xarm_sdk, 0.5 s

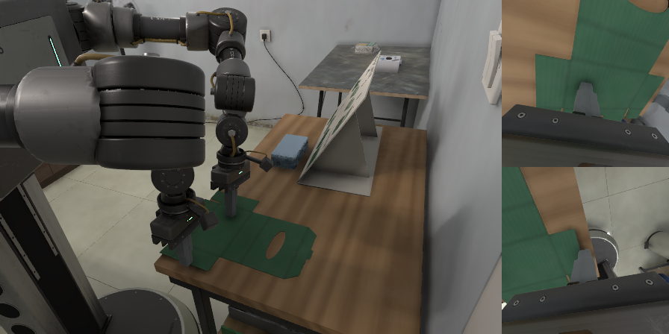R 372 -107 29, -4 -9 -99, -38 -92 10, 0. L 444 58 14, -8 -23 -97, -37 -90 24, 0. Camera 568 -558 536, -9 84 -54, 100 6 -7
right.set_servo_cartesian([371.9, -107.3, 29.0, 174.1, -0.1, -22.5])
right.set_gripper_position(0)
left.set_servo_cartesian([444.1, 57.9, 14.2, 166.0, -0.5, -22.4])
left.set_gripper_position(0)

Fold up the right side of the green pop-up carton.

right.set_servo_cartesian([371.2, -110.7, 11.8, 171.1, -0.4, -22.5])
right.set_gripper_position(1)
left.set_servo_cartesian([443.4, 57.4, 10.1, 165.9, -0.3, -22.5])
left.set_gripper_position(3)
